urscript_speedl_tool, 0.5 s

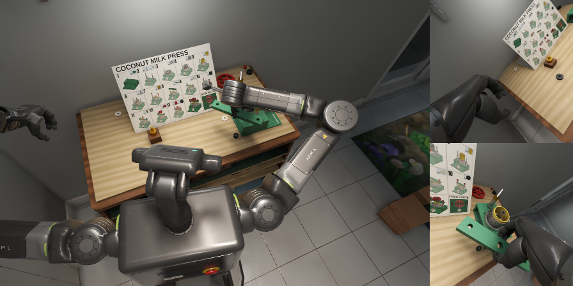R 96 766 658, 0 100 -1, 45 1 89, 30, tips 14 23 124, 23 69 126, 6 69 125, -10 43 56, -22 42 51. L -508 658 476, 0 100 0, 1 0 -100, 28, tips 15 -25 125, 24 -68 126, 6 -68 125, -10 -40 66, -22 -39 59. Base. Camera 977, 1 83 55, 100 -1 0

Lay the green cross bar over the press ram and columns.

speedl(in_tool([0.024, 0.206, -0.092, -0.01, 0.01, 1.17]), a=5) # right
rq_move(213) # right
set_thumb([0.000, 0.000, 0.000]) # right
set_index([0.000, 0.000, 0.000]) # right
set_middle([0.000, 0.000, 0.000]) # right
set_ring([0.000, 0.000, 0.000]) # right
set_little([0.000, 0.000, 0.000]) # right
speedl(in_tool([0.000, -0.002, 0.001, 0.00, 0.00, 0.00]), a=5) # left
rq_move(180) # left
set_thumb([0.000, 0.000, 0.000]) # left
set_index([0.000, 0.000, 0.000]) # left
set_middle([0.000, 0.000, 0.000]) # left
set_ring([0.000, 0.000, 0.000]) # left
set_little([0.000, 0.000, 0.000]) # left
set_base([0.000, 0.000, 0.000])
